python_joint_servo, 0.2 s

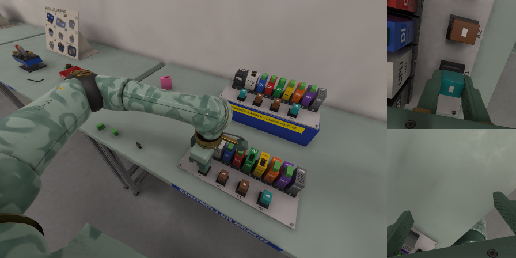R joints 124 73 -97 92 149 -136 115, 452 -469 251, 0 0 -100, -70 -71 0, 110. L joints 90 30 -92 115 113 -105 19, 410 91 47, -1 0 -100, -99 15 1, 27. Torso joints 296. Base. Head 22 47. Camera 157 30 481, 64 26 -73, 37 -93 0
right.servo_j([2.166, 1.281, -1.689, 1.603, 2.608, -2.380, 2.014])
right.gripper.move(0.110)
left.servo_j([1.563, 0.531, -1.614, 2.000, 1.973, -1.835, 0.333])
left.gripper.move(0.027)
torso.move(0.296)
base.move(0.000, 0.000, 0.000)
head.move(0.381, 0.813)

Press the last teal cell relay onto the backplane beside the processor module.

right.servo_j([2.166, 1.280, -1.689, 1.601, 2.608, -2.380, 2.013])
left.servo_j([1.543, 0.529, -1.617, 1.990, 1.947, -1.825, 0.322])
left.gripper.move(0.017)
